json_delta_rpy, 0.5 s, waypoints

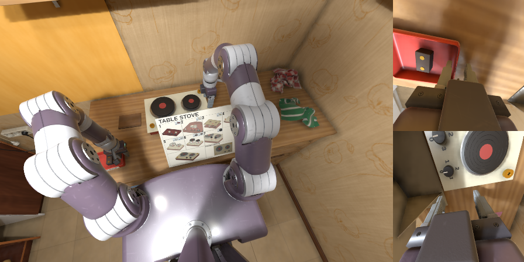R 528 -207 166, -1 0 -100, 100 0 -1, 70. L 370 310 33, 1 1 -100, 6 -100 -1, 32. Base. Camera 6 -15 829, 46 -11 -88, -23 -97 0

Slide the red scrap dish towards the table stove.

{"right": {"position": {"x": 0.1, "y": 0.2, "z": -0.1}}, "left": {"position": {"x": 0.7, "y": 0.2, "z": 9.3}, "rotation": {"roll": -0.1, "pitch": 0.0, "yaw": 0.0}}, "base": {"forward": 0.1, "left": -0.2, "turn_left": 0.0}}
